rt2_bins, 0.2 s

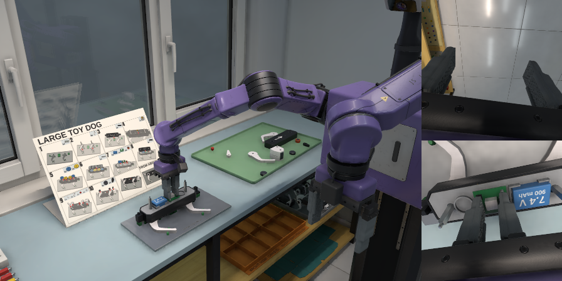R 493 -464 796, 0 0 -100, 99 12 0, 22. L 492 151 1017, 0 0 -100, 0 100 0, 94. Base. Camera 1026 476 1461, -54 -73 -41, -80 60 -1

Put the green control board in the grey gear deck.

0 128 128 132 128 128 128 195 128 128 128 128 128 128 0 128 128 128
